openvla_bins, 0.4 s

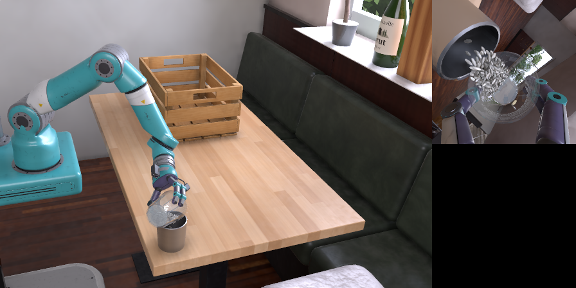R -124 160 1182, 12 72 -68, 76 -51 -40, 63, tips 0 -40 122, 10 39 123, -10 36 123. Camera 1600, 6 -88 -47

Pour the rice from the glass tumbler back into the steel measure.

131 125 132 101 121 137 116 128 128 128 128 128 128 128 128 128
